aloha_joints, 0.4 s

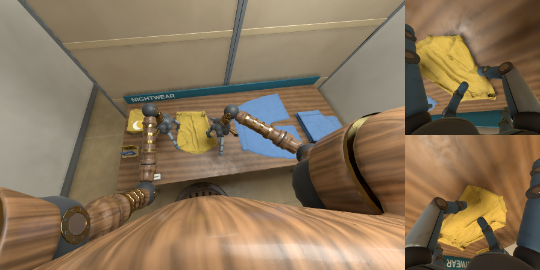R joints 74 44 -111 112 51 -81 -46, 510 -167 98, 0 25 -97, -3 97 25, 43, tips 0 -31 179, 146 0 157, 0 31 179, -144 0 159. L joints 15 7 -23 103 17 -104 -66, 593 124 112, 5 -25 -97, -19 95 -25, 38, tips 0 30 178, 144 0 159, 0 -28 177, -140 0 162. Torso joints 547. Base. Camera 98 -12 971, 44 -7 -89, -16 -99 0
[0.269, 0.127, -0.400, 1.802, 0.299, -1.816, -1.154, 0.20, 0.000, 0.030, 0.178, 0.144, 0.000, 0.159, 0.000, -0.028, 0.177, -0.140, 0.000, 0.162, 1.284, 0.770, -1.942, 1.946, 0.884, -1.415, -0.809, 0.22, 0.000, -0.031, 0.179, 0.146, 0.000, 0.157, 0.000, 0.031, 0.179, -0.144, 0.000, 0.159, 0.547, 0.000, 0.000, 0.000]

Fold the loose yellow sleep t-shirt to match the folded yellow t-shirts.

[0.281, 0.083, -0.406, 1.834, 0.293, -1.845, -1.285, 0.20, 0.000, 0.032, 0.179, 0.146, 0.000, 0.157, 0.000, -0.031, 0.179, -0.146, 0.000, 0.157, 1.278, 0.780, -1.916, 1.921, 0.900, -1.416, -0.821, 0.22, 0.000, -0.031, 0.179, 0.146, 0.000, 0.157, 0.000, 0.031, 0.179, -0.146, 0.000, 0.157, 0.547, 0.000, 0.000, 0.000]
